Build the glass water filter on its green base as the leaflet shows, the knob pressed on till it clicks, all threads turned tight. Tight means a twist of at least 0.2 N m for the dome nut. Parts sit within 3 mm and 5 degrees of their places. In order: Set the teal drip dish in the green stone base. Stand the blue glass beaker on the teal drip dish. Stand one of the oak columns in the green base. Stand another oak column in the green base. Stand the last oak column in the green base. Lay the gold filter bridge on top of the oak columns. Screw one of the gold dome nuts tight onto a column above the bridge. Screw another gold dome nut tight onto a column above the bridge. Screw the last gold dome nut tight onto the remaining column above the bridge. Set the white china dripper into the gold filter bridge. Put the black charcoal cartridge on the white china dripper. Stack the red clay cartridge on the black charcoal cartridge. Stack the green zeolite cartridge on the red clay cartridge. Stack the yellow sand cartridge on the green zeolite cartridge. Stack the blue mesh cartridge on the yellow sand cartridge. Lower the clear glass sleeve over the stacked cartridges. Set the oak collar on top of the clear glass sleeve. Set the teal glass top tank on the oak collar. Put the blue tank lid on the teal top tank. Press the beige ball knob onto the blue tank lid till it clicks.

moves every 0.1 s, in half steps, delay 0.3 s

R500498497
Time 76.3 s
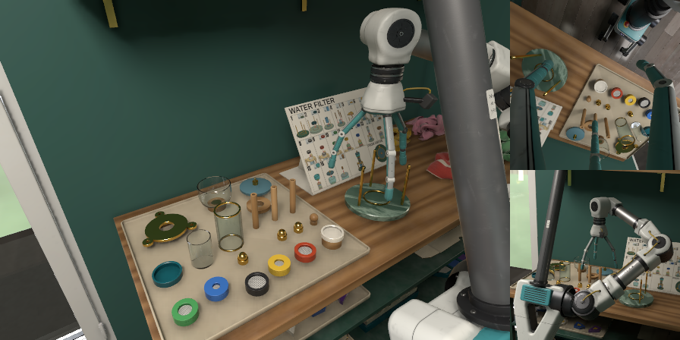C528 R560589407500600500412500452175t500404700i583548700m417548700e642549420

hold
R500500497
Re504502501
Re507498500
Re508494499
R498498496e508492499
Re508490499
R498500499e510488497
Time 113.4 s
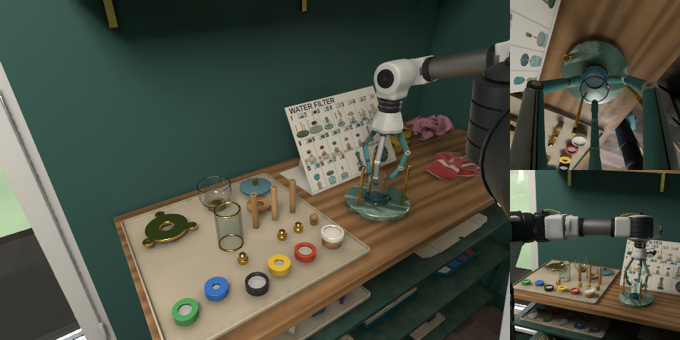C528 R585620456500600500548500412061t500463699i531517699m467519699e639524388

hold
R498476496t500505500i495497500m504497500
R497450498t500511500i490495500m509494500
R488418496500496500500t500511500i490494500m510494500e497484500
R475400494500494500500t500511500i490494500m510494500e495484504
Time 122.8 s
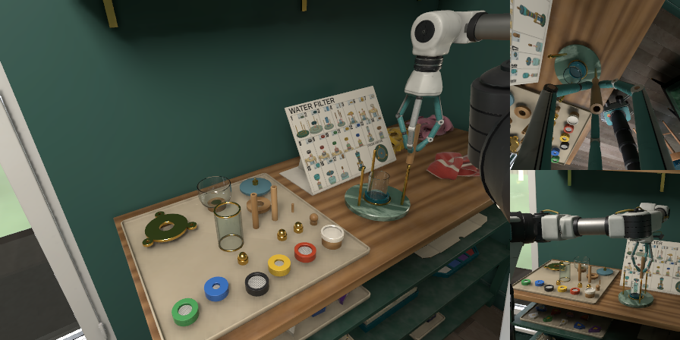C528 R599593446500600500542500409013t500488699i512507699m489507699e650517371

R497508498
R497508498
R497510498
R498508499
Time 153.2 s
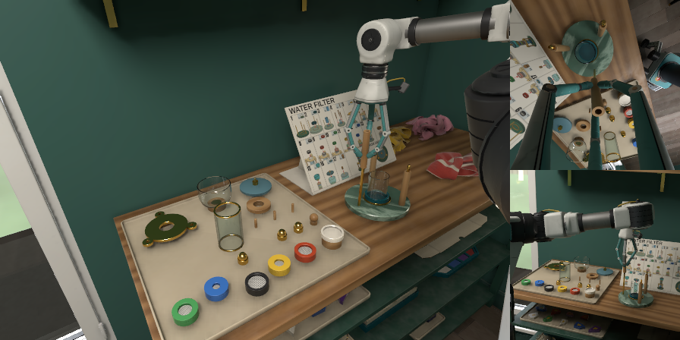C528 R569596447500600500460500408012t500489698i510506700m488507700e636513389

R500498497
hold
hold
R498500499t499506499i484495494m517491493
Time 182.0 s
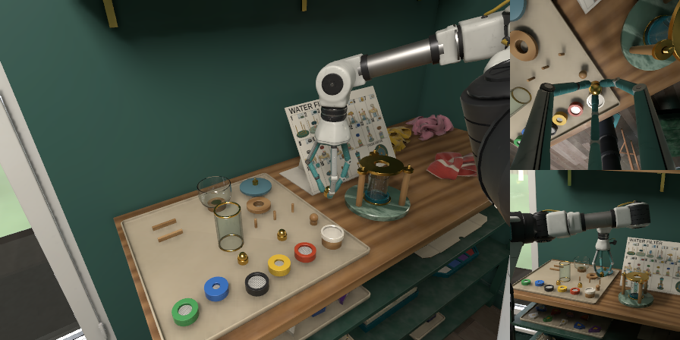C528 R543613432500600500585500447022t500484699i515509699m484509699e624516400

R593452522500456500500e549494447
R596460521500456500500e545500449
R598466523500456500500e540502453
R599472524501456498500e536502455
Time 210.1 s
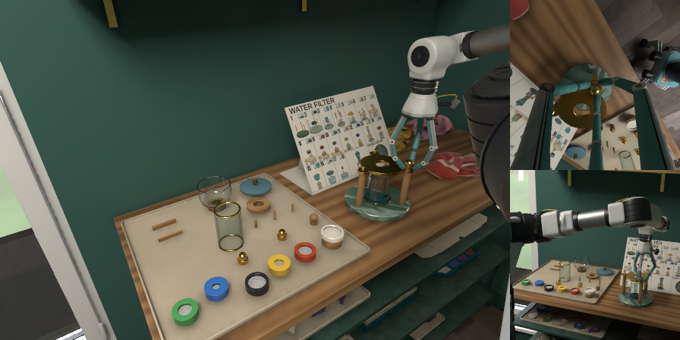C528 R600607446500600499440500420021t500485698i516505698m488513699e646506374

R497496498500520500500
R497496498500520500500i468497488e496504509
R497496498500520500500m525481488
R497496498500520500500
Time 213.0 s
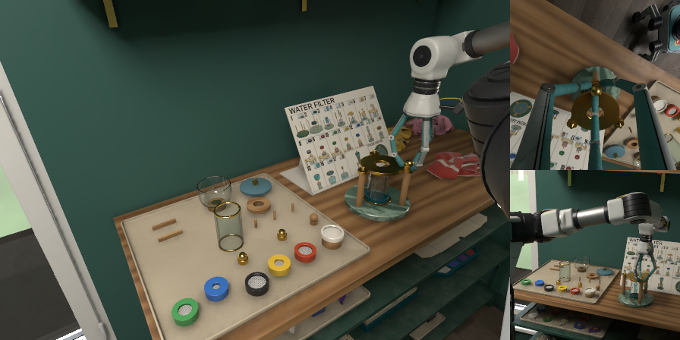C528 R601607446499600500410499456020t500487698i515507699m484510699e645503373

hold
hold
R497498498500512500500
R497498498500524500500t500521492i457493481m541475477
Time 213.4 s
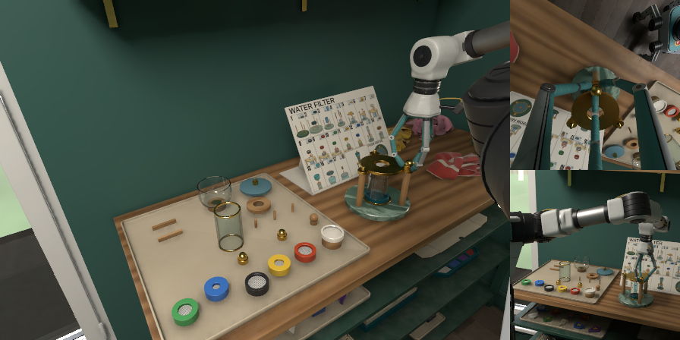C528 R601607446499600500412499453020t500487698i515507699m484510699e645503373

R497498498500532500500t500523491i455492479m543474475
R497498498498534499500i454492478m543472474e494504511
R497498498500500500500i453494478m538473477
Rm537471478
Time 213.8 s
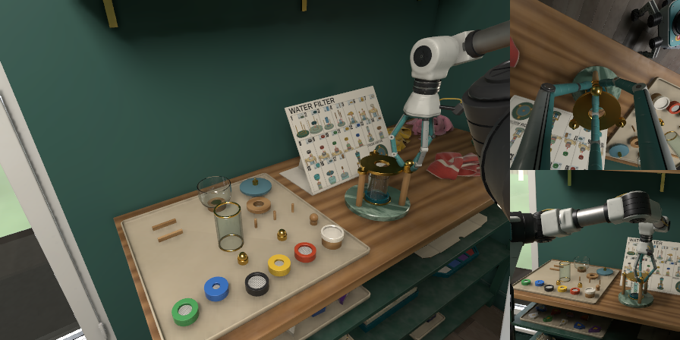C528 R601607446499600500408499460020t500487698i515506698m485511699e645502373

Ri452496479
hold
Rt500521492i452496478
hold
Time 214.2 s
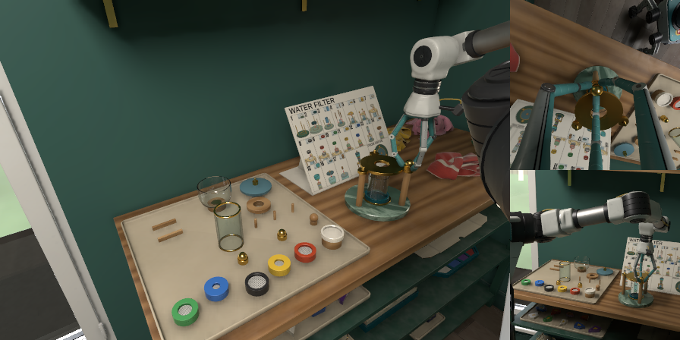C528 R601607446499600500407499463019t500487698i515505698m485511699e645502373

R497496498500510500500i451497478m538471477
R497496498500522500500
R497498498500534500500
R497498498500498500500
hold
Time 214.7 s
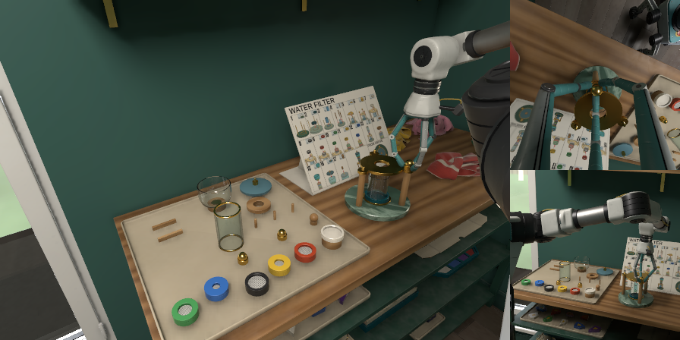C528 R601607446499600500407499463019t500487698i515505698m485511699e645502373

R497496498500484500500
hold
hold
R496498499500476500500t500517494i461494483m532476483
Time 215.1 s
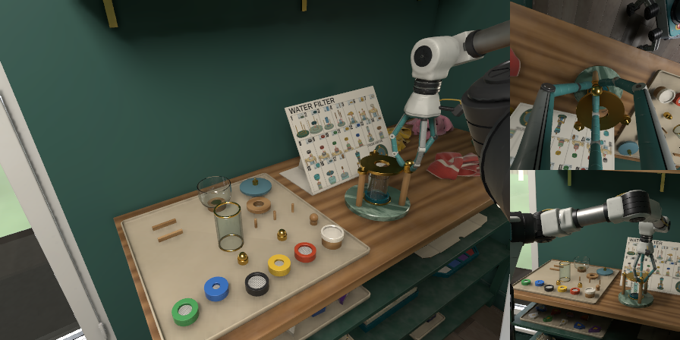C528 R601607446499600500406498467019t500487698i515506698m484510699e644501373

R496498499501456498500t500507498i485497495m513491495e503524510
R496498499501452498500t500499500i501500500m500501500
R497498500500462500500t500499500m500502500
R497498500500478500500t500499500i502500500m500503500
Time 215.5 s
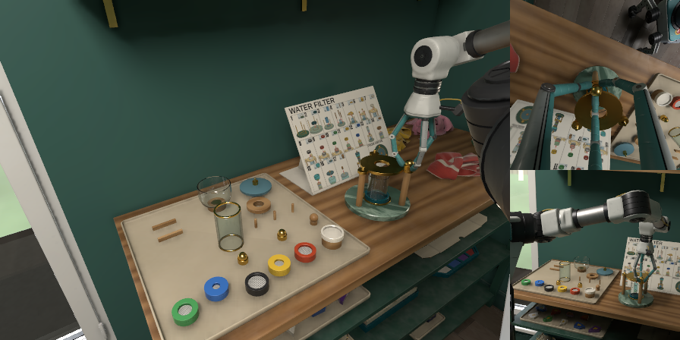C528 R601607446498600499408498461019t500487698i515507698m484510699e645502373

Rt500499500i502500500m499502500
Rt500497500i503502500m497503500
Rt500496500
Rm499501500
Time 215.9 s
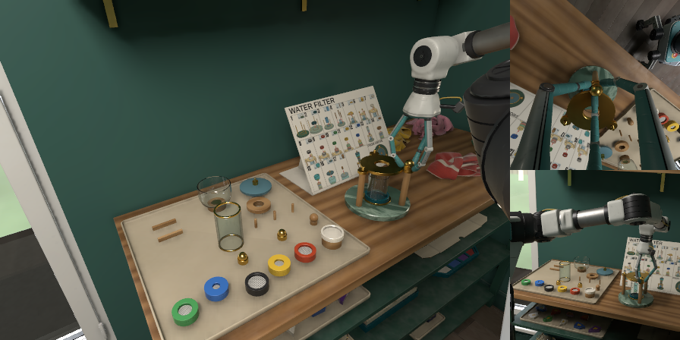C528 R601607446499600499420499440024t500484698i517508699m482511699e645504373

Rt500496500i501502500m500499500
R498492496t500496501
R498470496i501502501
R495444496500498500500t500496501i502502501m499501500
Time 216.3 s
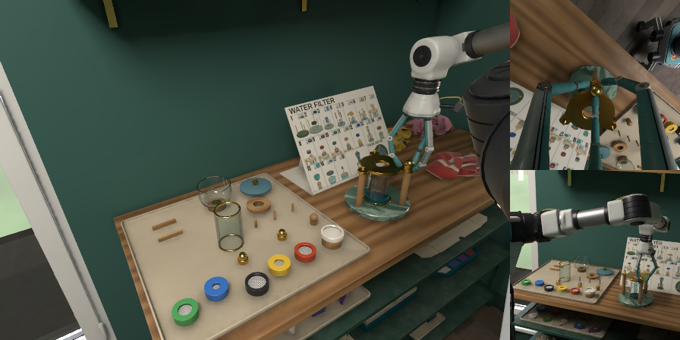C528 R601607447499600499421499439032t500481698i520510699m479513699e645504373

R482424494500486500500
R462422487500472500500
R434444478500462500500m499500500e488492513
R409470472500456500500e481502529
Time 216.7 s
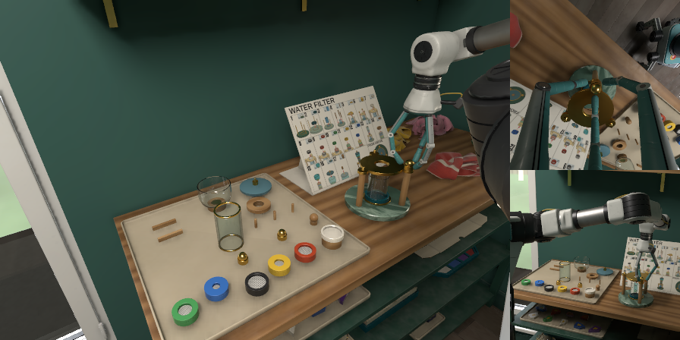C528 R601603446499600499421499439036t500476699i521512699m479512699e645502372

R394494469500454500500e476510542
R388504467501454498500e470510550
R389510465500454500500e467514555
R389512465500454500500e464518558
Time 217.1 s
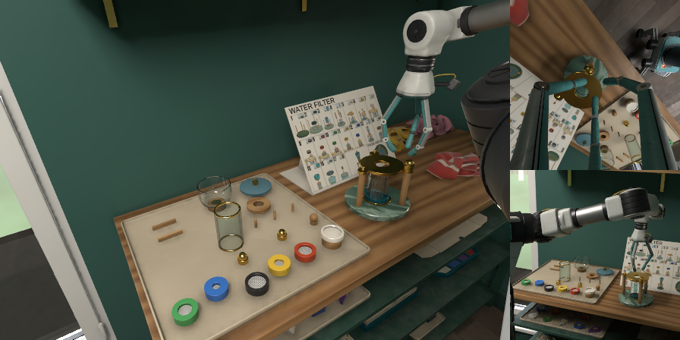C528 R591592443499600500434499425039t500474699i522512700m478513699e644499373

R391518466500454500500e460522560
R391522466500454500500e455524564
R392526467502454501500e450528565
R393528466502454501500e448530564
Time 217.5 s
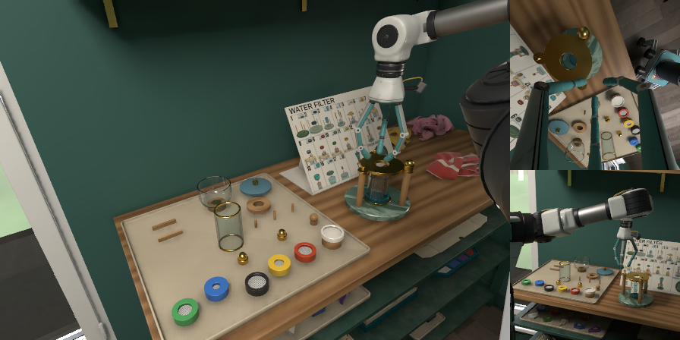C528 R572594438500600500458499409039t500474699i522512700m478513699e639500381

R395534467500454500500e441534566
R398536467500454500500e437538565
R398542467500454500500
R399544468500454500500
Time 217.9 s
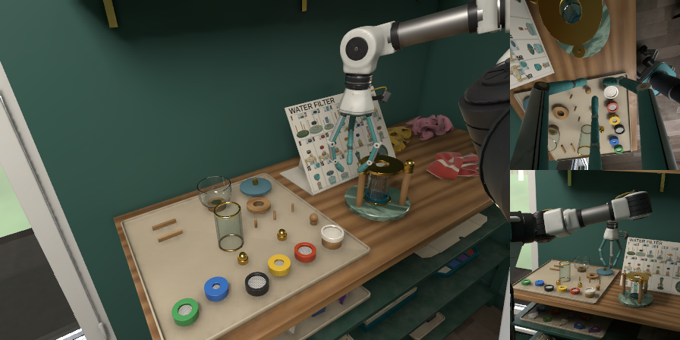C528 R553599433500600500486500401039t500474699i522512700m478513699e630504392

R402548467500454500500
R404550469502454501500
R405554470502454501500
R408556469502454501500
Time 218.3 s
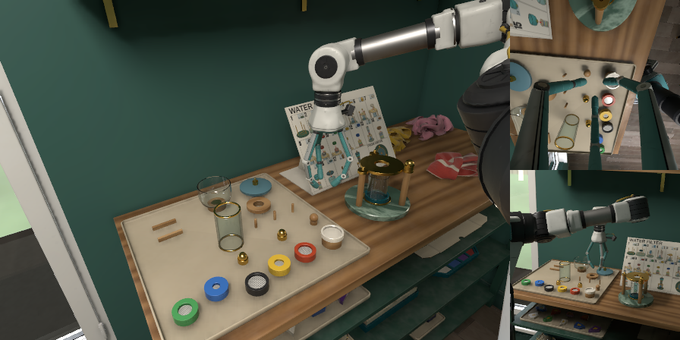C528 R535606427500600500514500401039t500474699i522512700m478513699e618511404

R419560472500456500500
R432564477500460500500
R456556485500470500500
R480544490502480501500
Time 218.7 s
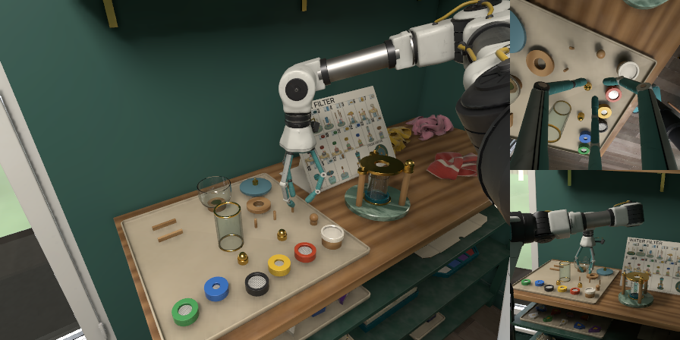C528 R518616422500600500541500409039t500474699i522512700m478513699e603520413

R496526495502490501500
hold
hold
R500498497
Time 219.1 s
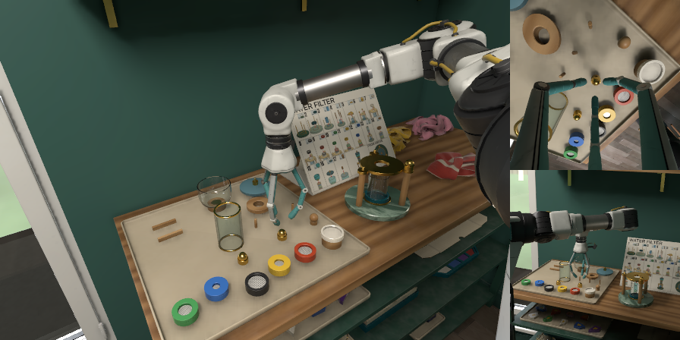C528 R509626420501600500559499419039t500474699i522512700m478513699e593527417

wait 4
R505496496
hold
hold
hold
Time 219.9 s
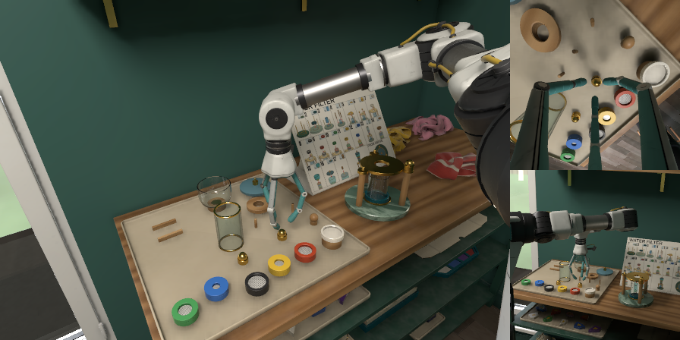C528 R508628420501600500560500420039t500474699i522512700m478513699e593528417

hold
R501514496
R502532494
R502546494
R502550497t500502500i497499500m502499500
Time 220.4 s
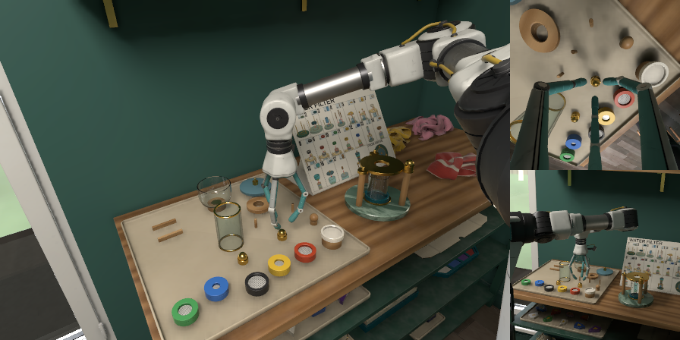C528 R509628419501600500560500420039t500474699i522512700m478513699e593527417

R502542497t500505500i495497500m504498500
R501532496
Rt500504500i495497500m504498500
R502506497t500504500i495497500m504498500
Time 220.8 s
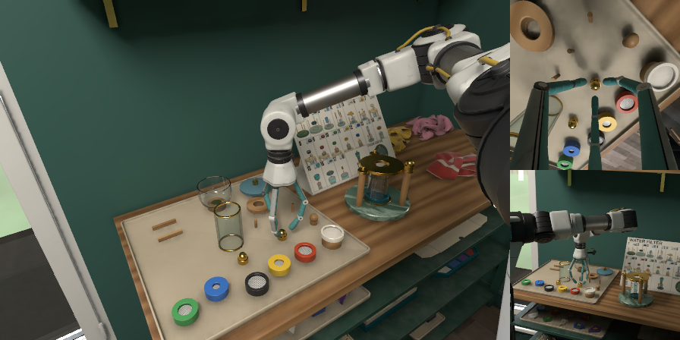C528 R509635419501600500560500420038t500475699i521512700m478513699e592529417

Rt500504500i495497500m504498500
R501498498t500504500i499500500m504498500
Rt500503499i495497498m504498499
Rt500506498i490494496m509495497
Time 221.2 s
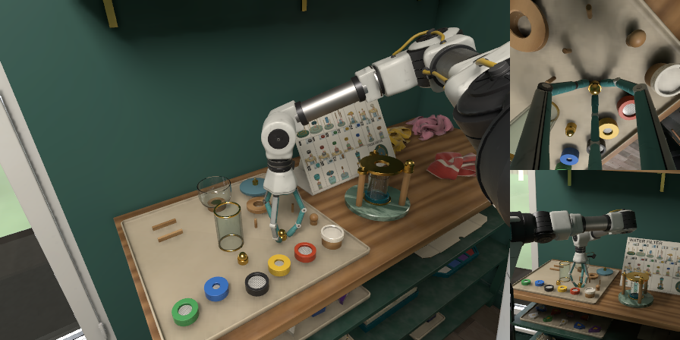C528 R509640419501600500560500420025t500481699i515509700m483510699e590530418

Rt500508497i486492495m512493496
R503496500499498502500i487493495
R517484507499490502500t500508497m512493495
R535470521500480500500
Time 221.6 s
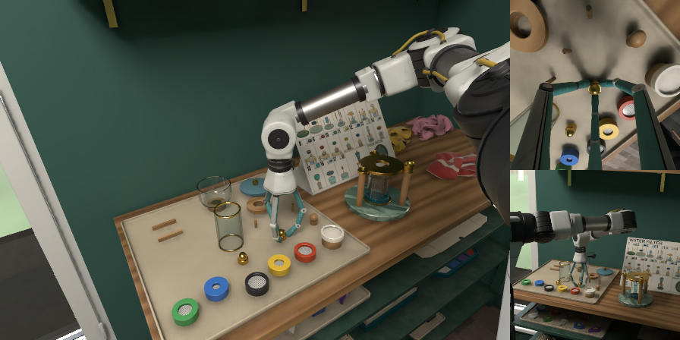C528 R509640419501600500560500420023t500482699i514508699m484510699e590530418

R554454535500470500500
R565444543500462500500e561456478
R571438548500458500500
R573438549500456500500
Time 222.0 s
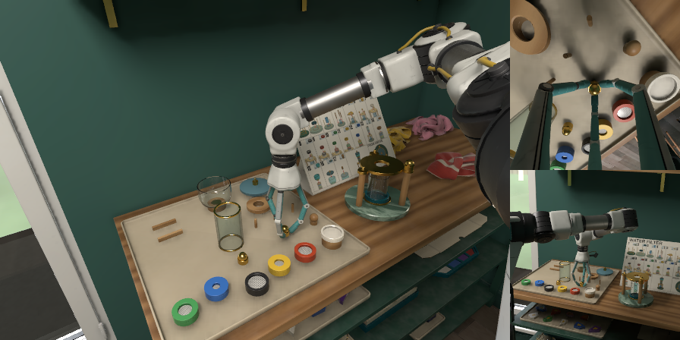C528 R513637421500600500566500425022t500482699i513508699m484509699e593528417

R573438549500456500500
R570438550500456500500
R571438548500456500500t500509497i488492495m513494495
R571438548500456500500i487491495m514494495
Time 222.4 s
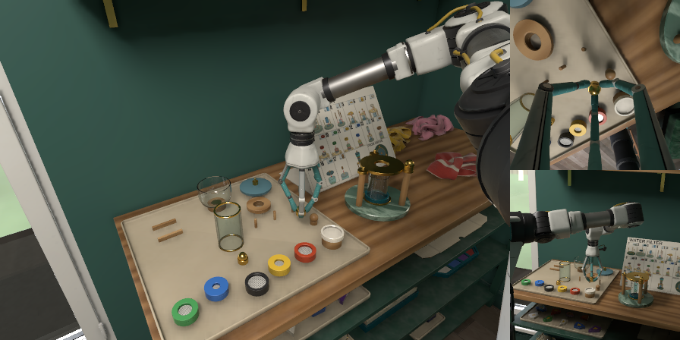C528 R525627430500600500583500444022t500482699i513508699m484509699e604520413

R573438549500458500500e545478469
R573438549500458500500e545484469
R573438549500456500500
R573440549501456498500
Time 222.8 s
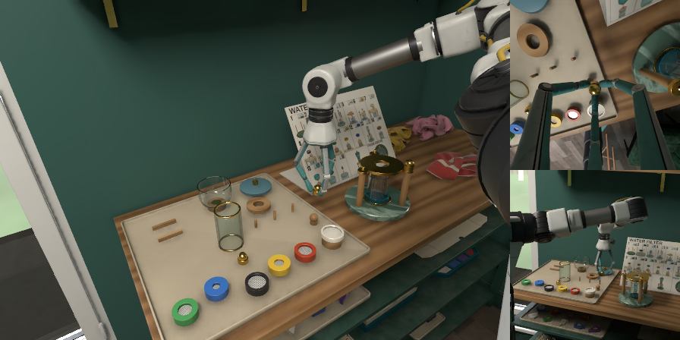C528 R537616439500600500595500468022t500483698i514508699m484509699e613513407

R575444550501456498500
R574448552500456500500
R577452554500456500500
R580458557500456500500
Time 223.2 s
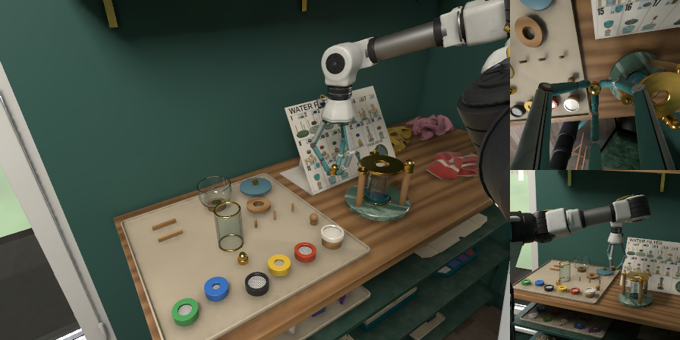C528 R550606449500600500600500493022t500483698i514507699m484509699e621509401

R583466556500456500500e516508489
R583472556501456498500e513514492
R584480557501456498500
R582486558503456500500
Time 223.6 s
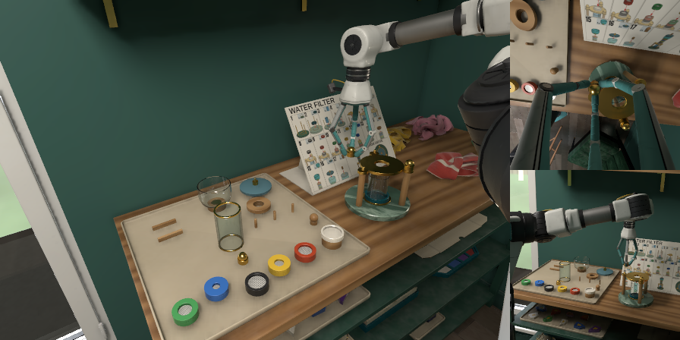C528 R564598459500600499598500520022t500483698i514507699m484509699e626507397

R575502553500460500500
R562516544500464500500
R540528527500472500500t500509498i486493495m513492496
R519530511501482498500
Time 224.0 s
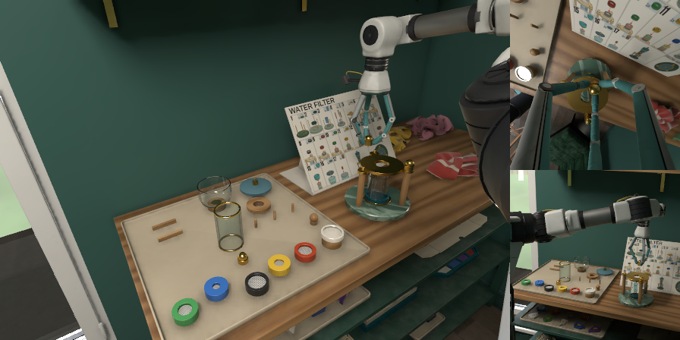C528 R579596469500600500589500545022t500483698i514507699m484509699e629509395

R506520502
R500508497503496500500
hold
hold
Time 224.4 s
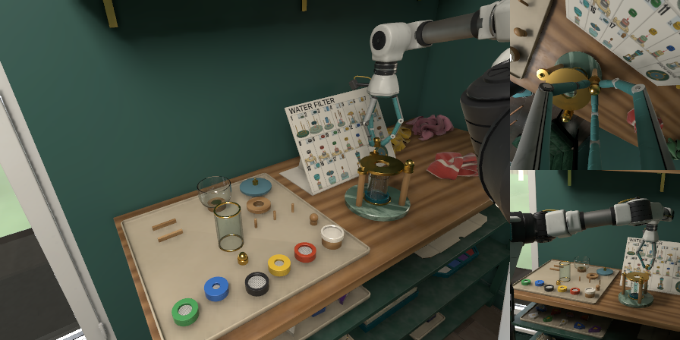C528 R586601474500600499581500558022t500483699i513508699m484509699e628511396

hold
hold
hold
Ri487492495m514494495
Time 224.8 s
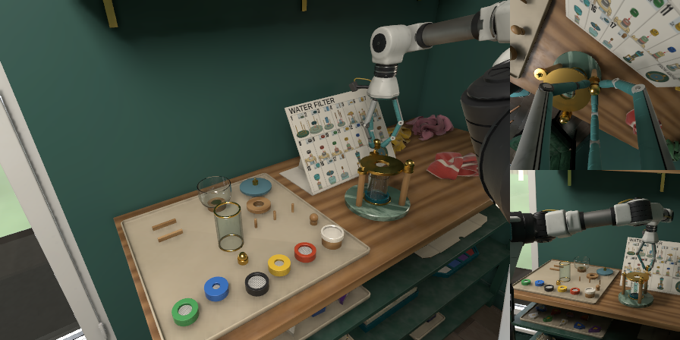C528 R586601474500600500580500559022t500483699i513508699m484509699e629511396

hold
hold
hold
hold
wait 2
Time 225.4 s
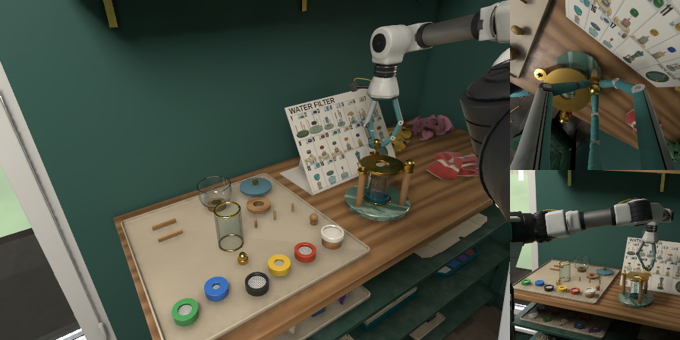C528 R586601474500600500580500559022t500483699i514508699m484509699e629511396

R497498498
R495500496
R495504496
R498508496498500499500
R500510497
R500510497
R500510497
R498510496
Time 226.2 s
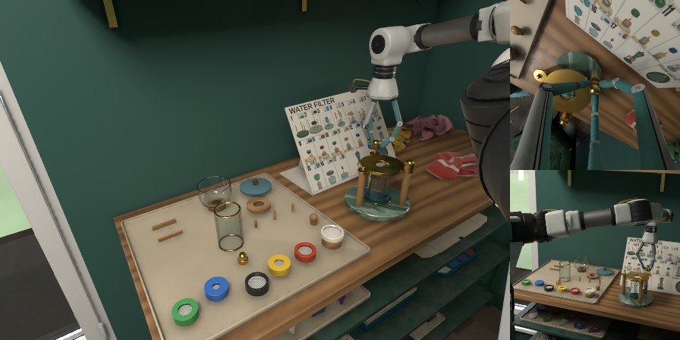C528 R585602474500600500580500559022t500483699i514508699m484509699e628512396

R498510496
hold
hold
hold
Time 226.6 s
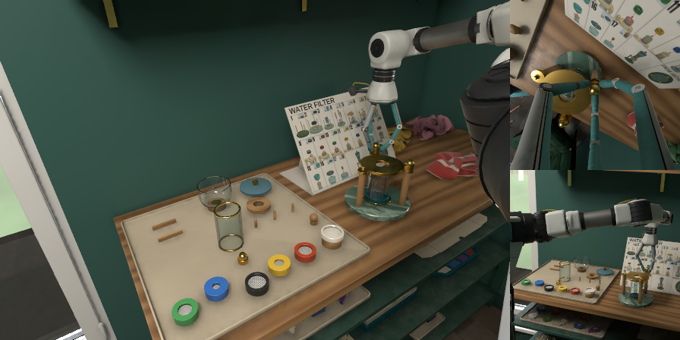C528 R585605474501600500581500559022t500483699i514508699m484509699e628512397

R500498497500526500500
R500498497500554500500e492506507
R500498497500586500500
R501498498500608500500i485494495m512490495
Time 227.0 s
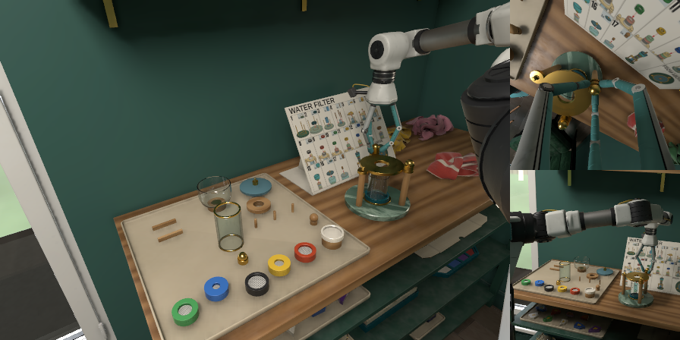C528 R585606474500600500581500559022t500483699i514508699m484509699e628512397

R501498498500620500500e488496509
R500498497500624500500t500507498i486497496m509490496
R500498497500626500500t500505499i489498497m507492497
R501498496500626500500
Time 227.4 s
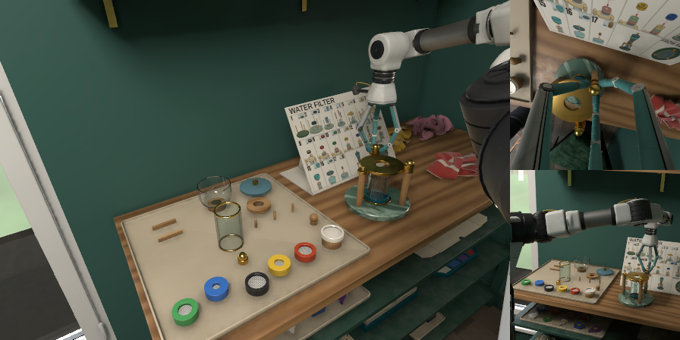C528 R585605474500600500598500519022t500483699i515506699m485511699e627511397

R501498496500626500500e488496509
R499498494501626498500t500506498m509493496
R498498496501626498500t500507498i488496496m510492496
R498498496500626500500t500508498i487496496m511491496
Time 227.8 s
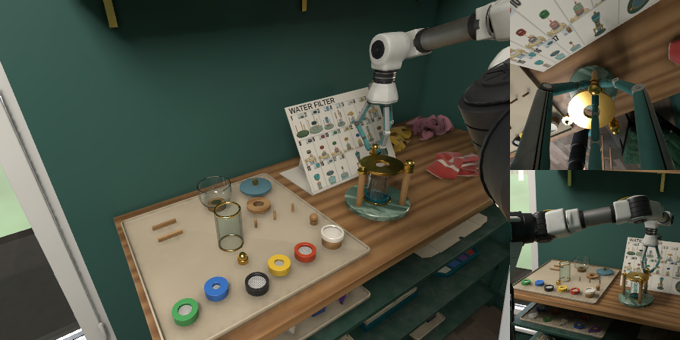C528 R586605474500600499584500447022t500482699i514507699m484510699e626508397

R498498496500626500500e486492509
R498498496500626500500t500508497i486495495
R498500496500626500500t500509497i485494495m513491495
R498498496500626500500
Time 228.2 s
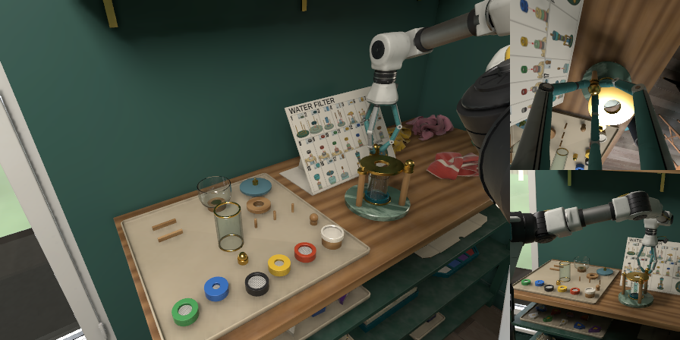C528 R586606474500600500524500403022t500482699i514508699m484509699e625505397

R498498496500626500500e480488510
R497498498500626500500
R497498498500626500500
R497498498500626500500e479490512
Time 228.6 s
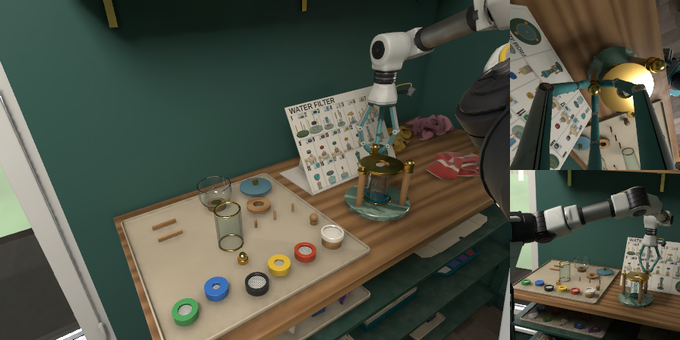C528 R586606474500600500450500413022t500482699i513508699m484509699e623501397

R497498498500626500500
R497498498500624500500
R497498498500626500500
R498498499500622500500e473490513
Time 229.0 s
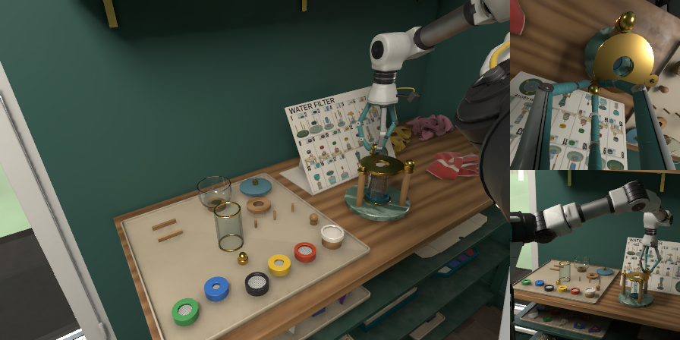C528 R586606473500600500404500472022t500482699i513508699m484509699e620497397

R498498499500608500500
R498498499500588500500
R500498497500556500500
hold
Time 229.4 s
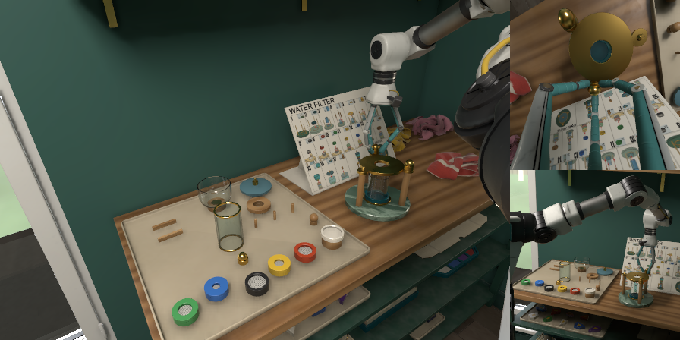C528 R585606473500600500411500546022t500482699i513507699m484509699e616492398

R500498497500508500500
hold
hold
R500498497500502500500t500507498i490497496m510492496
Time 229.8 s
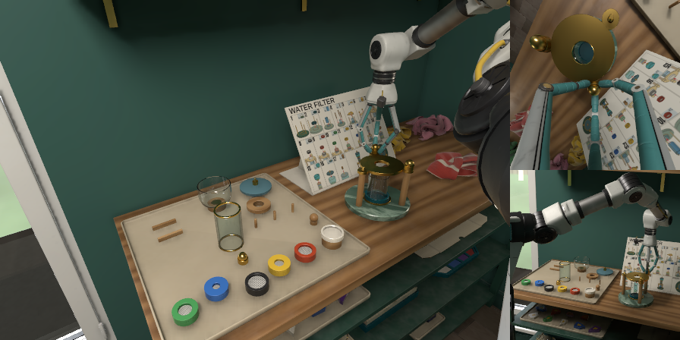C528 R585606474500600500436500577022t500482699i513507699m484509699e614490398

R501498498500500500500t500502499i497499499m503497499
R501498498500478500500t500499500i501500500m499500500
R500498497500448500500t500499500i501501500m499501500
R501498496500414500500t500498500i501501500m498501500e518534506
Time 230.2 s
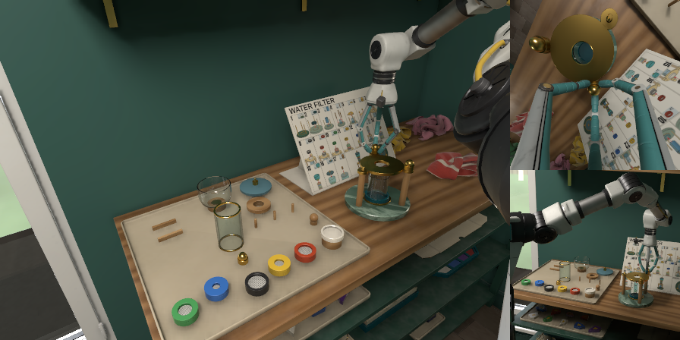C528 R585606474500600500437500578022t500482699i513507699m483509699e614490398

R501498496500390500500t500498500i502501500m498502500
R502498497500376500500t500497500i503501500m498502500
R502498497500372500500t500499500m499501500
R500496497500372500500t500499500i504502500e519540504
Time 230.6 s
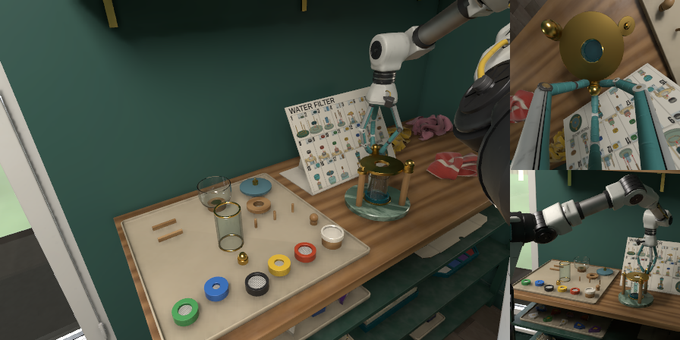C528 R585606474500600499415500552027t500480699i515509699m481510699e615491398

R500496497502372501500t500499500
R501496498502370501500i503502500
R501498498500370500500m499500500
R501498498500370500500t500499500
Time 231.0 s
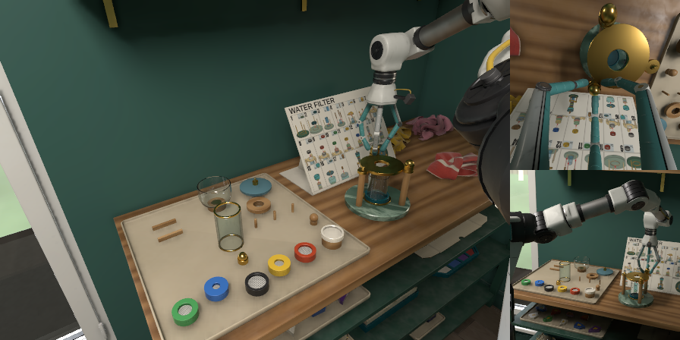C528 R586606473500600499403500477032t500478699i519510699m480512699e619496397

R498498499500372500500e508538509
R500496500500370500500
R500496500502370501500
R501496498500370500500
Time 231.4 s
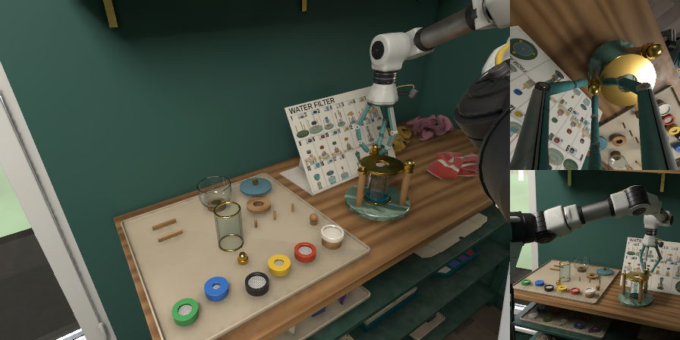C528 R586606474500600499447499415035t500477699i521512699m479512699e623501397

R500498497500372500500e504530505
R498498499500372500500
R496498499502370501500
R498496499502370501500e502530507
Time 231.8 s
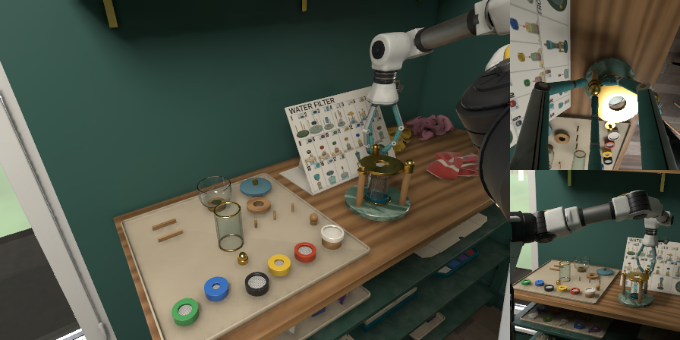C528 R586606474500600499523499403035t500476699i521512699m479512699e625505397

R498496496500370500500
R498496499500372500500
R497498498500370500500
R497498498500370500500e500526507
